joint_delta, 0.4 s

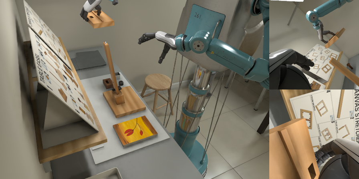R joints 72 55 -63 93 42 -100 19, 494 -446 512, -30 -54 -79, 95 -13 -27, 53, tips 14 13 124, 22 82 125, 6 80 126. L joints 42 41 -53 117 64 -34 -5, 431 14 490, 26 -51 -82, -37 73 -57, 96, tips 15 12 123, 21 -106 124, 4 -106 125. Torso joints 596. Camera 957 651 895, -46 -65 -60, -84 55 5

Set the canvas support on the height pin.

R510461495487499467507485t503542487i499472494m500485496 L501502500500504502497500
